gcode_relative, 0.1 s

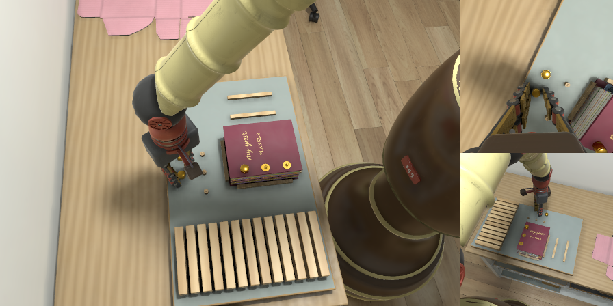R 669 -153 806, 0 0 -100, -95 -31 0, 25. Base. Camera 670 167 1555, -14 -40 -91, -95 30 1

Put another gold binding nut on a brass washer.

G91 G1 X0.0 Y0.0 Z0.0 A0.0 B0.0 C0.0 S11.0
